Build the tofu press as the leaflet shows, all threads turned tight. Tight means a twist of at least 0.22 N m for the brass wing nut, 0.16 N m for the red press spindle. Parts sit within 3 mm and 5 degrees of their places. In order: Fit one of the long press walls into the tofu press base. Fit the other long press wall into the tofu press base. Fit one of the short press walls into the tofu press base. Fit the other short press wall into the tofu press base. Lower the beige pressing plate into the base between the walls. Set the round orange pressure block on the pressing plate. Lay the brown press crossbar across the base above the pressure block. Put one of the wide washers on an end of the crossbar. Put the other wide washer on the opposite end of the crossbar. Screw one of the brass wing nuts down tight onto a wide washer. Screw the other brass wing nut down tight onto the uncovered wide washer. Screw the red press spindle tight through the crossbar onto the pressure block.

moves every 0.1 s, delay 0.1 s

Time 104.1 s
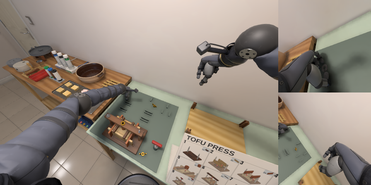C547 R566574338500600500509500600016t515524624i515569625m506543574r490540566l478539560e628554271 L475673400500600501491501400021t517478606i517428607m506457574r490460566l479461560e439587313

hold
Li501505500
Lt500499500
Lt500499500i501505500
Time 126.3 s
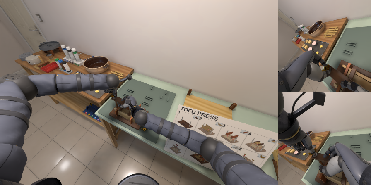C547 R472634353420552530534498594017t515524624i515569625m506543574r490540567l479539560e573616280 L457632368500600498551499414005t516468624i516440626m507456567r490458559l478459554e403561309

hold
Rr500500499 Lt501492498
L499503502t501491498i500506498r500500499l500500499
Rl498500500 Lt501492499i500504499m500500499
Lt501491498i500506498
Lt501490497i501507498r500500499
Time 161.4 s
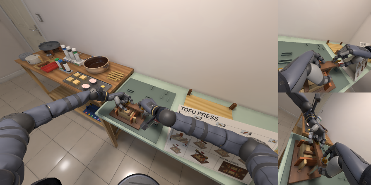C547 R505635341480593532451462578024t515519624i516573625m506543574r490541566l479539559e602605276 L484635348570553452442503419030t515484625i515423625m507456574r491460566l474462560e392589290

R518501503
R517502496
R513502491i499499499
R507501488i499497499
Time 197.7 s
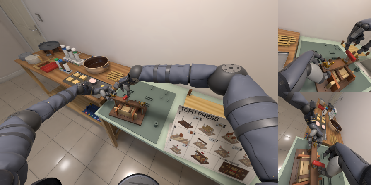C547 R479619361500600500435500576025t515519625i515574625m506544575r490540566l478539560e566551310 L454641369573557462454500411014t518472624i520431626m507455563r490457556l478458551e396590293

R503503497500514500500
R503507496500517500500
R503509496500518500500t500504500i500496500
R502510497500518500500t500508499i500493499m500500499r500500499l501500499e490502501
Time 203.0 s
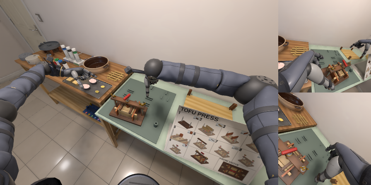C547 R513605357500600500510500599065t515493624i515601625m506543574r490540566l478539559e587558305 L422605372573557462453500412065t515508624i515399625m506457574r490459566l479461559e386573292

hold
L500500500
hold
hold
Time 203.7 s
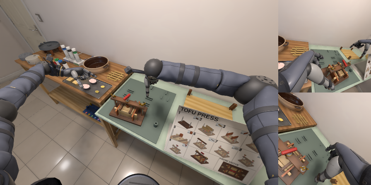C547 R513605357500600500510500599065t515493624i515601625m506543574r490540566l478539559e587558305 L422605372573557462453500412065t515508624i515399625m506457574r490459566l479461559e386573292

done
